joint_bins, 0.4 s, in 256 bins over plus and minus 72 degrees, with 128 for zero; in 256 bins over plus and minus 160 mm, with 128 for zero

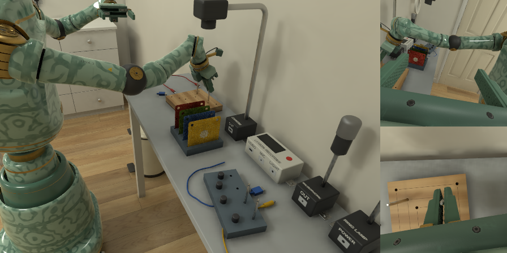R joints 77 3 -47 49 63 -91 -135, 724 -84 93, 44 10 -89, 24 -97 1, 5. L joints 34 61 -7 115 -59 75 -74, 429 207 328, 7 -100 -7, -100 -7 7, 110. Torso joints 270. Base. Camera 258 -960 558, 33 76 -55, 92 -38 4

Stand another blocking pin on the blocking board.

127 128 127 127 127 131 127 0 128 128 128 128 128 128 128 255 128 128 128 128
